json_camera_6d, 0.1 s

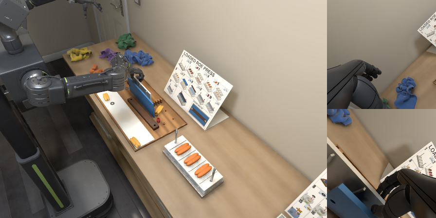R -160 -174 1515, 10 79 60, 83 -40 39, 19, tips 13 24 104, 20 55 105, 5 55 105, -8 34 56, -18 33 50. L -414 -563 1438, 17 63 76, -87 47 -19, 81, tips 13 10 103, 18 -89 104, 3 -90 105, -11 -90 102, -24 -88 86. Base. Camera 1082, 0 -70 -71
{"right": {"position": [-0.160, -0.174, 1.515], "rotation": [-0.548, -0.460, 0.698, 0.831, -0.397, 0.390], "gripper": 0.019, "thumb": [0.013, 0.024, 0.104], "index": [0.020, 0.055, 0.105], "middle": [0.005, 0.055, 0.105], "ring": [-0.008, 0.034, 0.056], "little": [-0.018, 0.033, 0.050]}, "left": {"position": [-0.414, -0.563, 1.438], "rotation": [0.471, 0.626, -0.621, -0.865, 0.466, -0.187], "gripper": 0.081, "thumb": [0.013, 0.010, 0.103], "index": [0.018, -0.089, 0.104], "middle": [0.003, -0.090, 0.105], "ring": [-0.011, -0.090, 0.102], "little": [-0.024, -0.088, 0.086]}, "base": [0.000, 0.000, 0.000]}

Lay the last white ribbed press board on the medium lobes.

{"right": {"position": [-0.160, -0.174, 1.515], "rotation": [-0.548, -0.460, 0.699, 0.831, -0.397, 0.390], "gripper": 0.009, "thumb": [0.013, 0.029, 0.104], "index": [0.020, 0.051, 0.105], "middle": [0.005, 0.050, 0.105], "ring": [-0.008, 0.034, 0.056], "little": [-0.018, 0.033, 0.050]}, "left": {"position": [-0.415, -0.563, 1.438], "rotation": [0.471, 0.626, -0.621, -0.865, 0.465, -0.187], "gripper": 0.081, "thumb": [0.013, 0.010, 0.103], "index": [0.018, -0.089, 0.104], "middle": [0.003, -0.090, 0.105], "ring": [-0.011, -0.090, 0.102], "little": [-0.024, -0.088, 0.086]}, "base": [0.000, 0.000, 0.000]}
